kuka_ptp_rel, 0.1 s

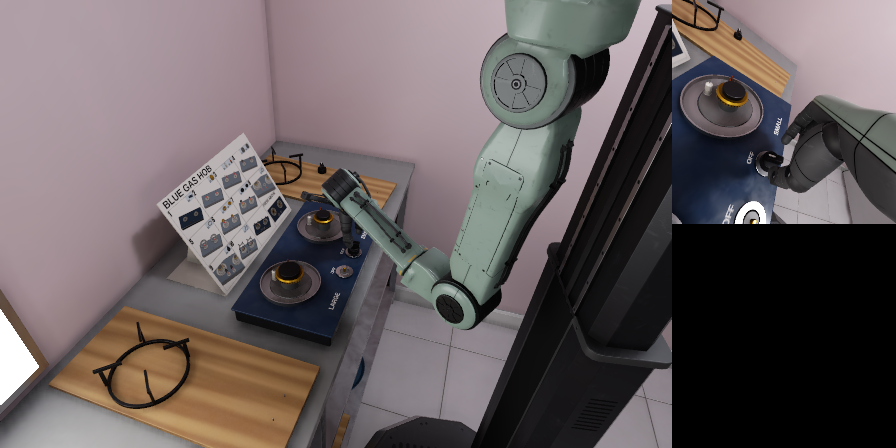R joints 39 -3 111 -35 -92 63, 331 -350 125, -1 -1 -100, -32 -95 2, 26, tips 19 25 148, 20 87 150, 8 52 89, -13 48 79. Torso joints 776. Base. Camera 255 570 865, 11 -79 -61, -99 -15 1

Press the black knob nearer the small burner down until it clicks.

; hold
